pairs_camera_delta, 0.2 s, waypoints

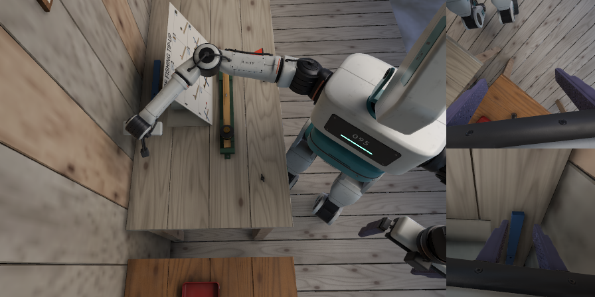R -298 -76 1133, -14 -4 99, -99 -1 -14, 46. L 407 249 695, 4 38 92, 78 57 -27, 128. Base. Camera 1074, -4 -38 -92

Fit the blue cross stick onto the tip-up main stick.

R: position x=-1 y=-9 z=+21 rotation rx=+0.0 ry=-0.1 rz=+0.2 | L: position x=+1 y=+0 z=+0
